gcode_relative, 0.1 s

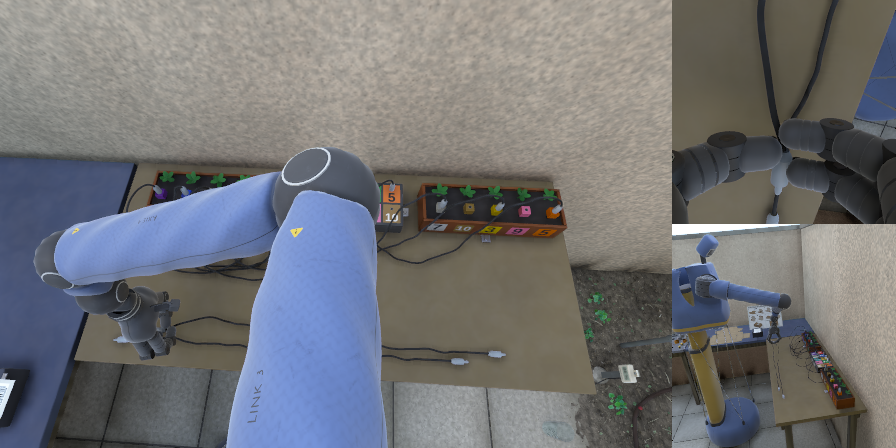R 531 130 53, -11 -1 -99, -98 -16 11, 0, tips 0 -13 159, 15 6 158, -15 13 160. Base. Camera 423 -278 927, 40 2 -91, 2 -100 -1

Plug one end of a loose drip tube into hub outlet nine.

G91 G1 X-1.1 Y-11.0 Z15.6 A2.2 B1.8 C-3.4 S0.0
